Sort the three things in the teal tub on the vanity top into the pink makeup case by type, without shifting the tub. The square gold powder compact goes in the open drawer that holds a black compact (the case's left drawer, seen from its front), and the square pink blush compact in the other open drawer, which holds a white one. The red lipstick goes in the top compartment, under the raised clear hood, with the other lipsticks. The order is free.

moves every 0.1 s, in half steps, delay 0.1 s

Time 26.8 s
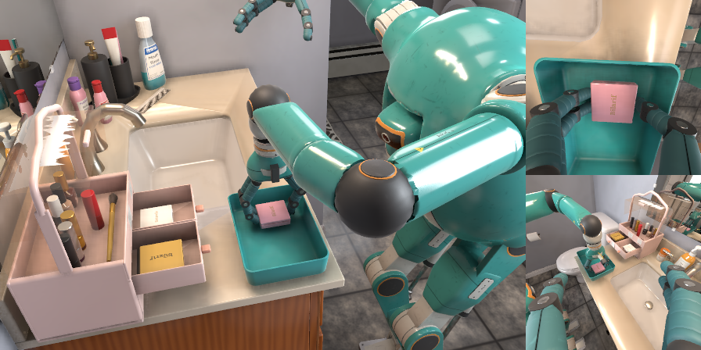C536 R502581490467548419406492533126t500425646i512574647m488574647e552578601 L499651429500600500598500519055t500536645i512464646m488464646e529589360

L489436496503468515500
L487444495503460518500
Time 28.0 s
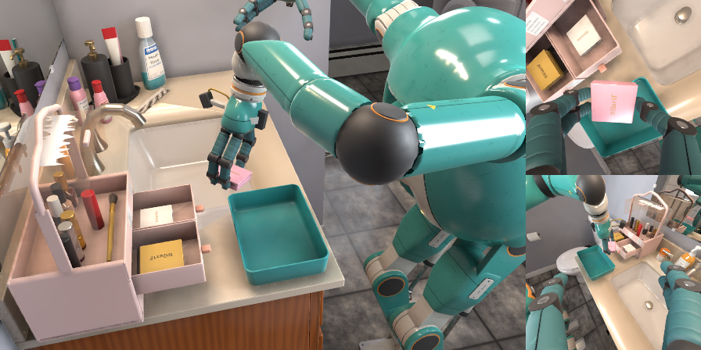C536 R502581490467548419406492533126t500425646i512574647m488574647e552578601 L478624423474596486537523590055t500536645i512464646m488464646e528574366

L422504483501450498500
L422504483501452498500
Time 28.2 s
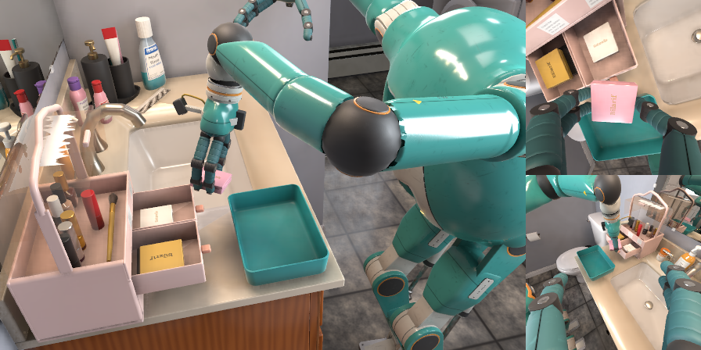C536 R502581490467548419406492533126t500425646i512574647m488574647e552578601 L469624421478596481519523595055t500536645i512464646m488464646e525574372

L428504484498456499500
L439504486498462499500
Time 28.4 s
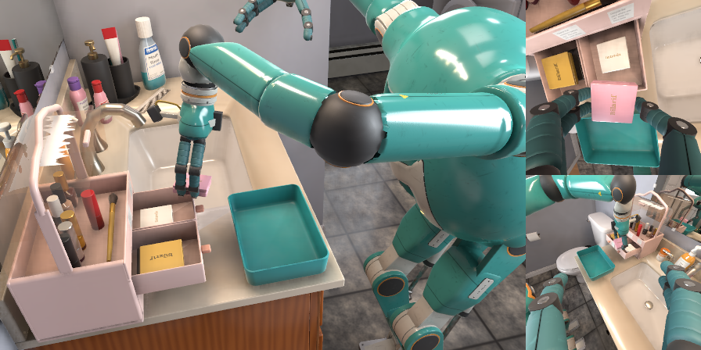C536 R502581490467548419406492533126t500425646i512574647m488574647e552578601 L461625419483596478501523597055t500536645i512464646m488464646e522575378

L455502490498472499500
L472500493499482502500
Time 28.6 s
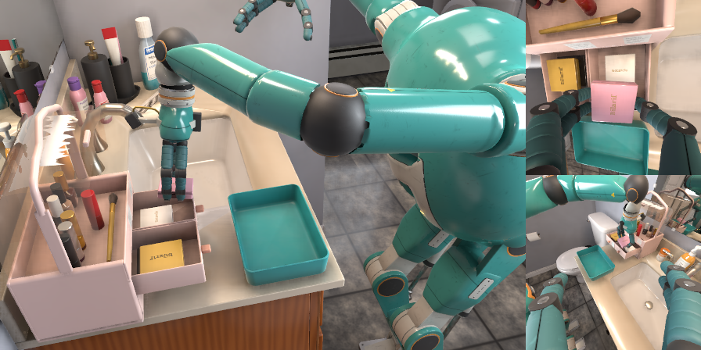C536 R502581490467548419406492533126t500425646i512574647m488574647e552578601 L454625418488596475486524596055t500536645i512464646m488464646e519576386

L486500497499492502500
hold
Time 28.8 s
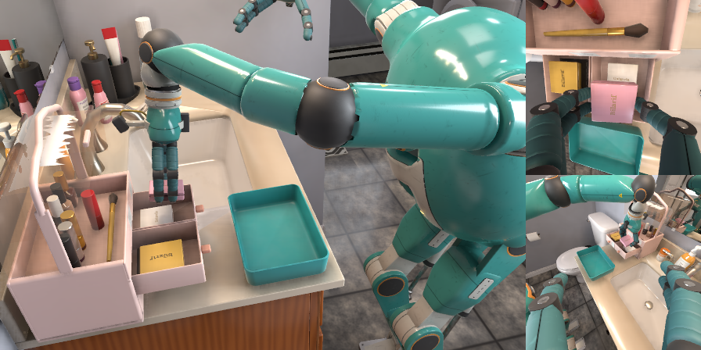C536 R502581490467548419406492533126t500425646i512574647m488574647e552578601 L450625417490596473478524595055t500536645i512464646m488464646e517576391

L500500500499500502500
hold
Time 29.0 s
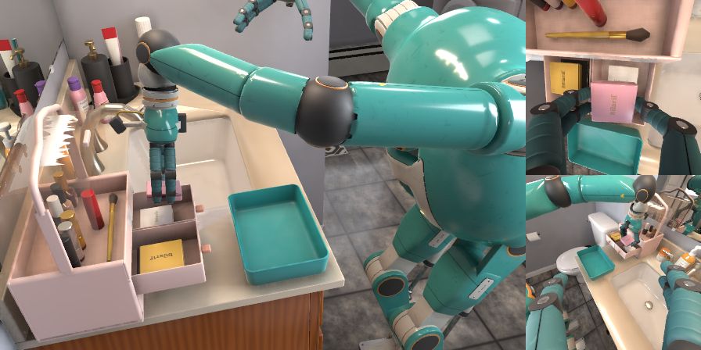C536 R502581490467548419406492533126t500425646i512574647m488574647e552578601 L450625417490596473478524594055t500536645i512464646m488464646e517576391

hold
L489516498501500494500
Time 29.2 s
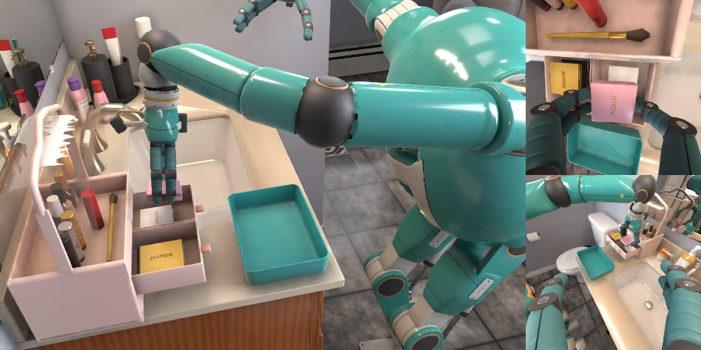C536 R502581490467548419406492533126t500425646i512574647m488574647e552578601 L450625417489596473477524594055t500536645i512464646m488464646e517576390

L480532495503500488500
L481536496503500486500
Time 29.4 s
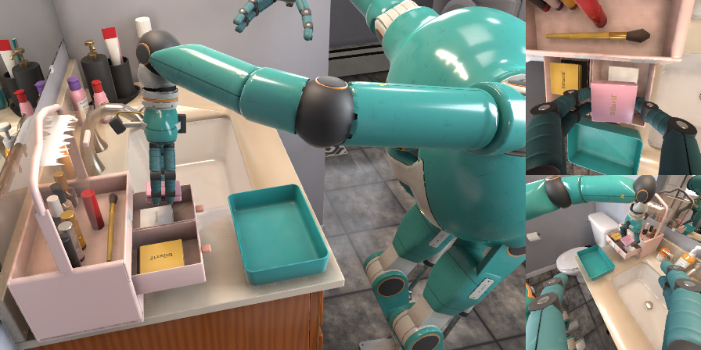C536 R502581490467548419406492533126t500425646i512574647m488574647e552578601 L449626416491596473478524594055t500536645i512464646m488464646e517577392

L486530497504502489500
L489524498502502492500
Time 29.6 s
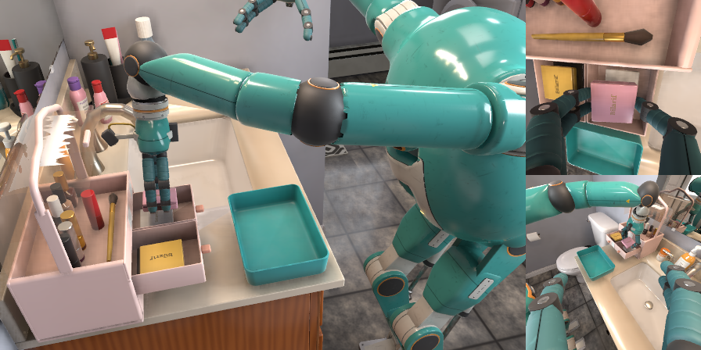C536 R502581490467548419406492533126t500425646i512574647m488574647e552578601 L446631416497597475479524595055t500536645i512464646m488464646e515581399

L492520498501500494500t500493499i500505499m500505499
L496512500t500498500i500502500m500502500
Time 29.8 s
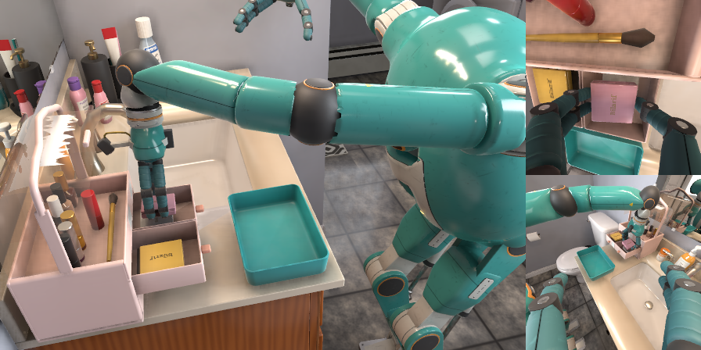C536 R502581490467548419406492533126t500425646i512574647m488574647e552578601 L446633416500597476481524595055t500536645i512464646m488464646e515582402

L498504499t500501500i500499500m500499500
L499498497t500503500i500498500m500498500
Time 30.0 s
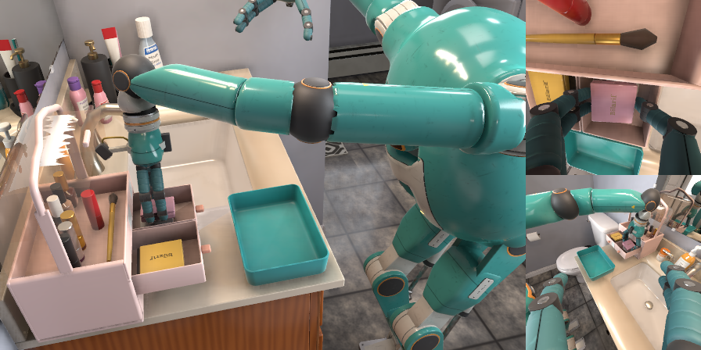C536 R502581490467548419406492533126t500425646i512574647m488574647e552578601 L445634416501597476481524595056t500536645i512463646m488463646e514583404

L499496497t500504500i500497500m500497500
L500496500498500499500t500504500i500497500m500497500
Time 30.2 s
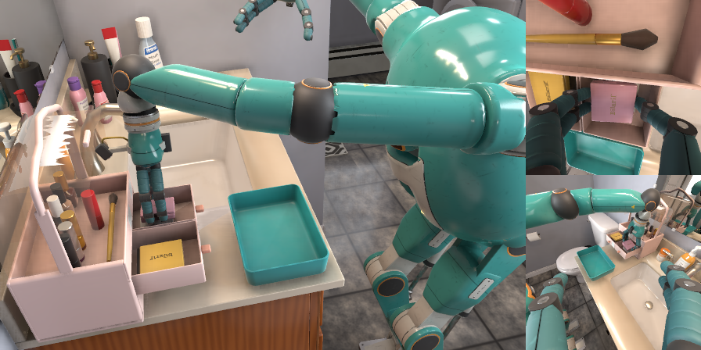C536 R502581490467548419406492533126t500425646i512574647m488574647e552578601 L445634415501597476481524595059t500538645i512462646m488462646e515583403

L500498500
hold
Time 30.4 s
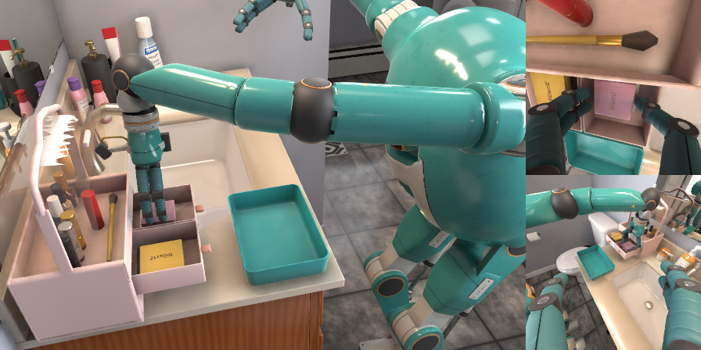C536 R502581490467548419406492533126t500425646i512574647m488574647e552578601 L445634415501597476481524595062t500540645i512460646m488460646e514583404

Lt500502500
L502498501499500502500t500501500i500501500m500501500
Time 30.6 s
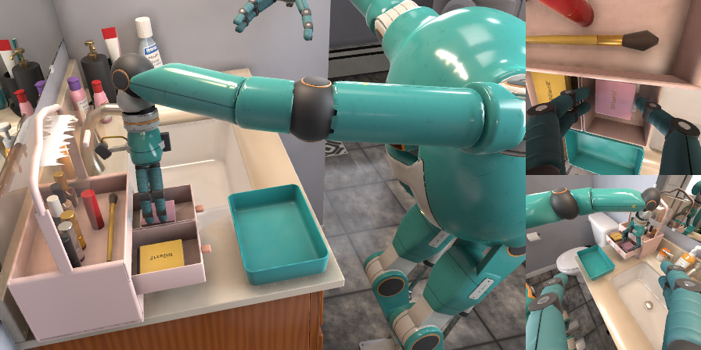C536 R502581490467548419406492533126t500425646i512574647m488574647e552578601 L445634415501597476481524595064t500541645i512460646m488460646e514583404

L508480502498500508500
L520464502498500515500
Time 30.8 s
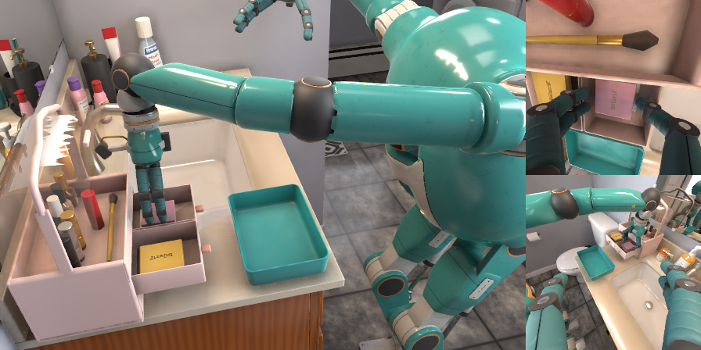C536 R502581490467548419406492533126t500425646i512574647m488574647e552578601 L445633415501597475481524595064t500541645i512460646m488460646e515582404

L534460497501500519500
L544468491502500520500
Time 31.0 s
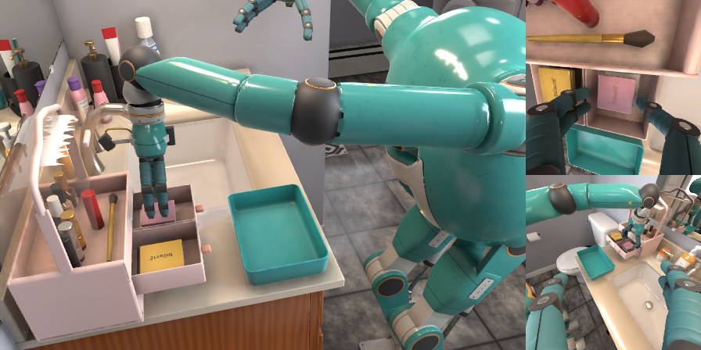C536 R502581490467548419406492533126t500425646i512574647m488574647e552578601 L447630415495597474480524595064t500541645i512460646m488460646e516579396

L548472488504502521500
L559476485506502522500
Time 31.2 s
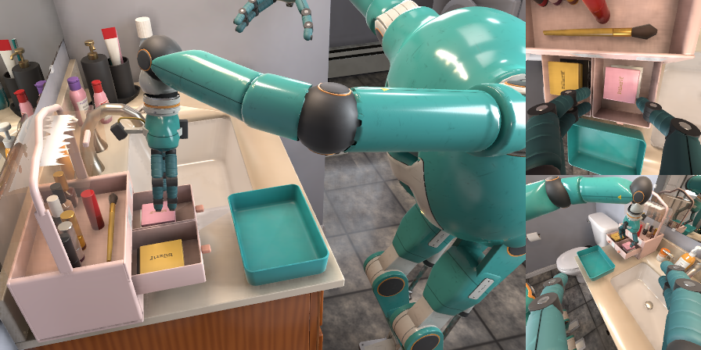C536 R502581490467548419406492533126t500425646i512574647m488574647e552578601 L452626414488596475478522595064t500541645i512460646m488460646e519577385

L574478480509504524500
L584480474512504523500t500502500i500497500m500498500
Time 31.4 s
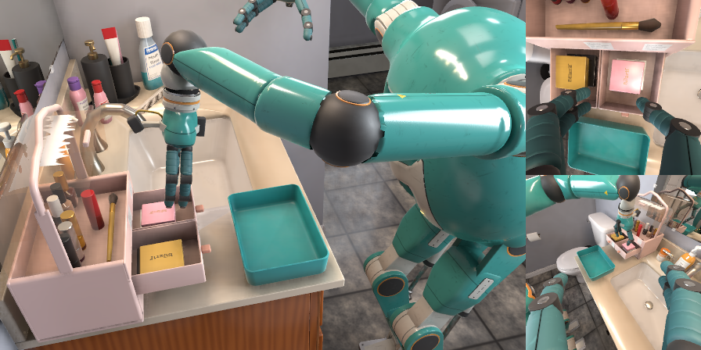C536 R502581490467548419406492533126t500425646i512574647m488574647e552578601 L458623413479595477477518596064t500541645i512460646m488460646e523575374

L587478474512504519500
L580476477510504515500t500504500i500495500m500495500
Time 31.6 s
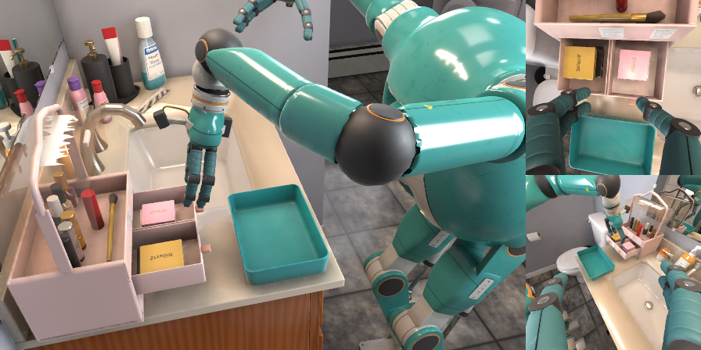C536 R502581490467548419406492533126t500425646i512574647m488574647e552578601 L469621410468593483477510597065t500542645i512459647m488460646e534573358

L567478483508504509500
L554480487507502504500t500505500i500495500m500494500
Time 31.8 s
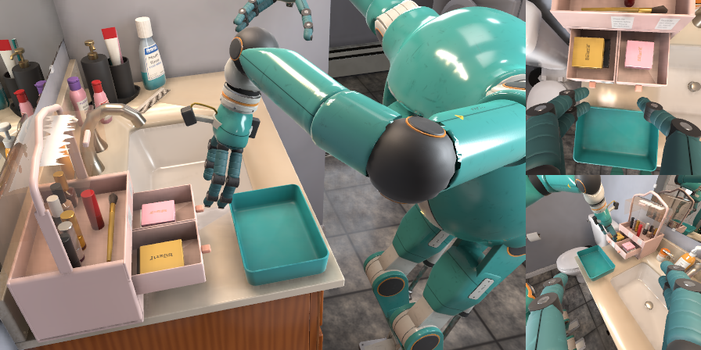C536 R502581490467548419406492533126t500425646i512574647m488574647e552578601 L478618407462592487478505598070t500544645i512457647m488457646e541572351

L545480489505502503500t500504500
L543482490503502502500t500506500i500495500m500494500
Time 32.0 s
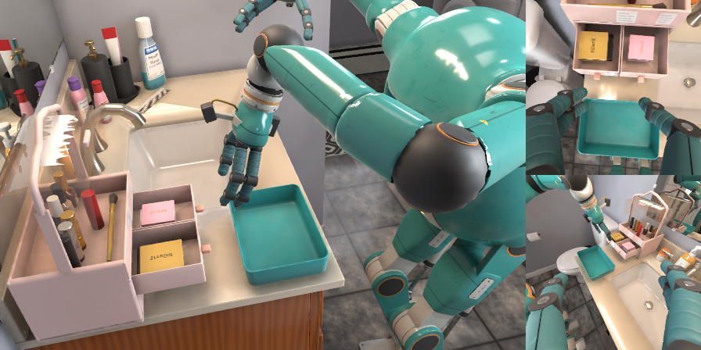C536 R502581490467548419406492533126t500425646i512574647m488574647e552578601 L482616406461591489479503598073t500546645i512455647m488455646e543572349

L540482491504502500500i500496500
L540482491504502500500t500505500i500494500m500495500e537486480
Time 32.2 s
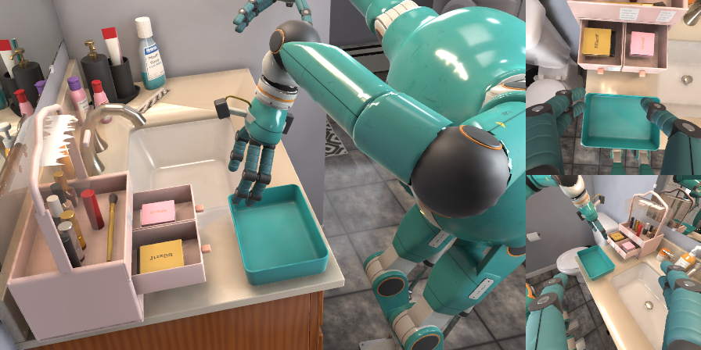C536 R502581490467548419406492533126t500425646i512574647m488574647e552578601 L487614405460591491479501598079t500548645i512453647m488452646e547571346

L540482491503502502500t500504500m500496500e538482482
L540480491503500502500t500505500i500495500m500495500
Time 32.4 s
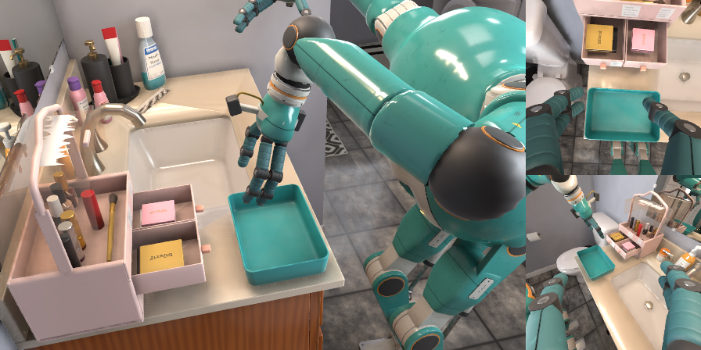C536 R502581490467548419406492533126t500425646i512574647m488574647e552578601 L491612404459591493480499598084t500551645i512450647m488450646e551570344

L540480491504500500500t500504500i500496500m500496500
L537482491504502500500t500504500i500496500m500496500
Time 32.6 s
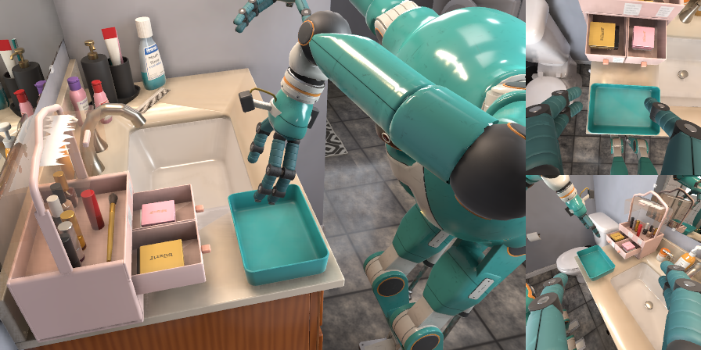C536 R502581490467548419406492533126t500425646i512574647m488574647e552578601 L496610403458591494480498598090t500554645i512447647m488447647e555568342

L533484491t500504500i500496500m500496500
L525488493502500501500
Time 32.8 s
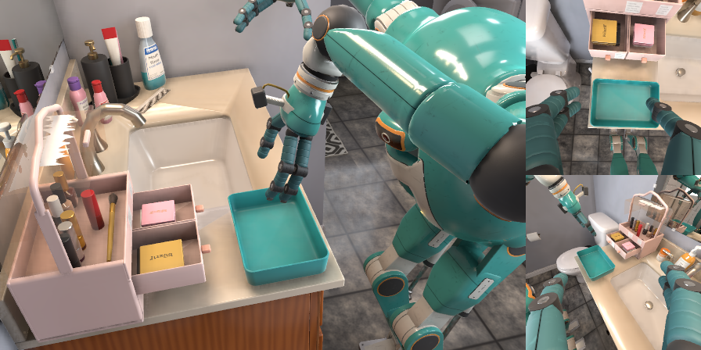C536 R502581490467548419406492533126t500425646i512574647m488574647e552578601 L500608402458591496481496598094t500556645i512445647m488445647e559567340

L511494497502500501500
hold
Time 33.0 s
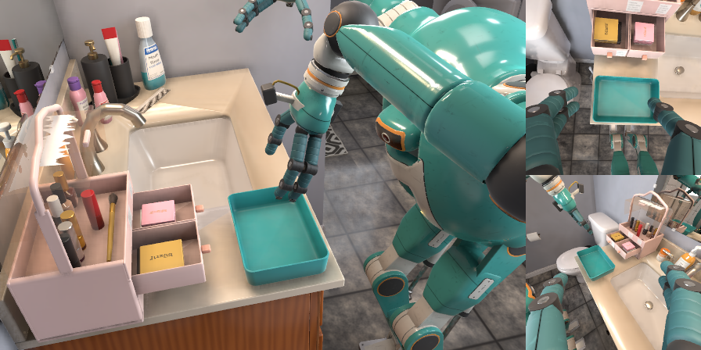C536 R502581490467548419406492533126t500425646i512574647m488574647e552578601 L503607401458590496481495598099t500559645i512443647m488443647e562567339

hold
L500500500
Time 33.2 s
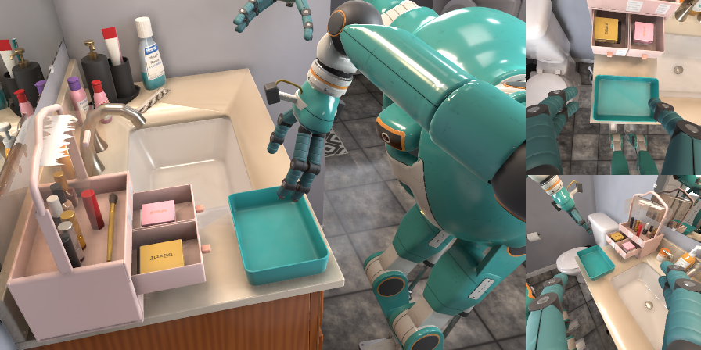C536 R502581490467548419406492533126t500425646i512574647m488574647e552578601 L503606401458590497481495598100t500559645i512442647m488442647e563567338

hold
hold
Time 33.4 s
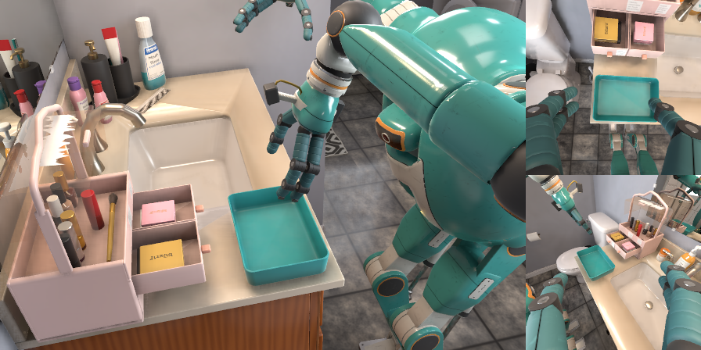C536 R502581490467548419406492533126t500425646i512574647m488574647e552578601 L503607401458591497481495598100t500559645i512442647m488442647e563567338

hold
hold
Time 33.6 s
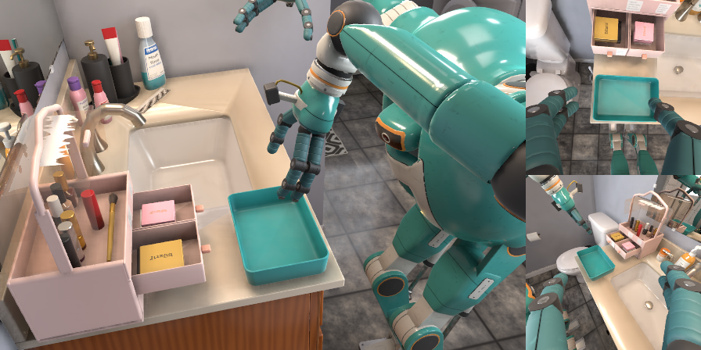C536 R502581490467548419406492533126t500425646i512574647m488574647e552578601 L503606401458591497481495598100t500559645i512442647m488442647e563567338

hold
hold
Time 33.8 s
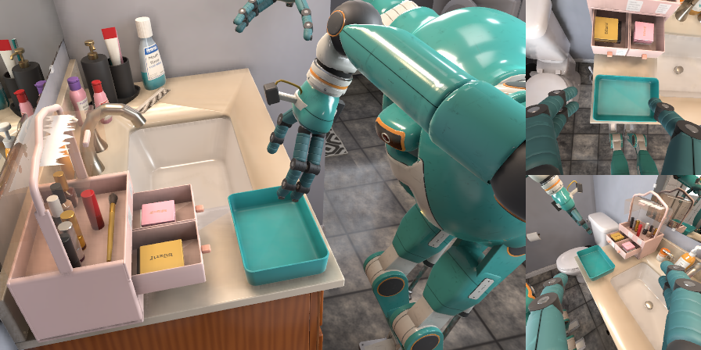C536 R502581490467548419406492533126t500425646i512574647m488574647e552578601 L503606401458591497481495598100t500559645i512442647m488442647e563567338

hold
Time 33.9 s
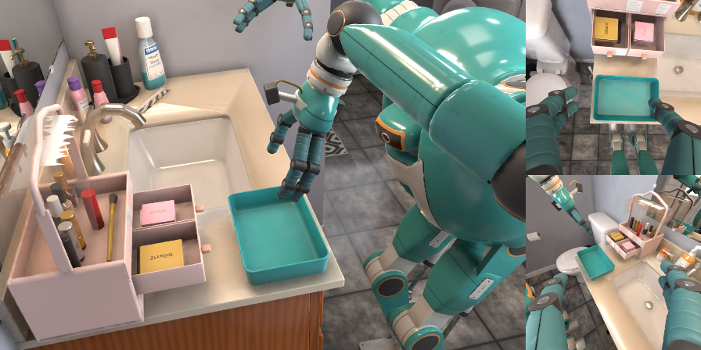C536 R502581490467548419406492533126t500425646i512574647m488574647e552578601 L503606401458591497481495598100t500559645i512442647m488442647e563567338

hold
hold
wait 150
done
